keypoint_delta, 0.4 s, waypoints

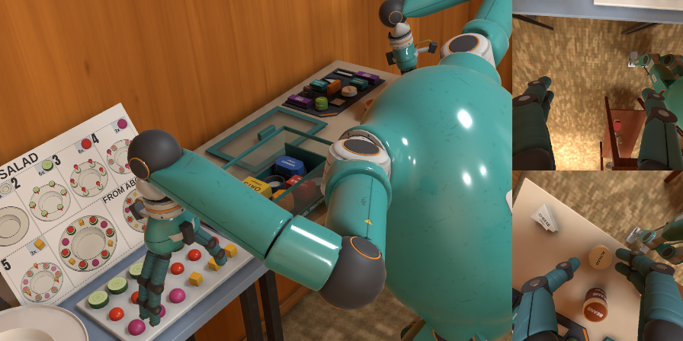R 323 877 1632, 24 97 -2, -10 1 -99, 51, tips 0 -35 146, 12 34 147, -12 34 147. L -190 706 777, 1 100 0, 67 0 74, 126, tips 0 75 145, 12 -74 147, -12 -74 147. Base. Camera 960, -6 55 83, 99 12 0

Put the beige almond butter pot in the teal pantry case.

R498519497502499494503499503t500500500i500500500m500500500 L500500500 B500500500
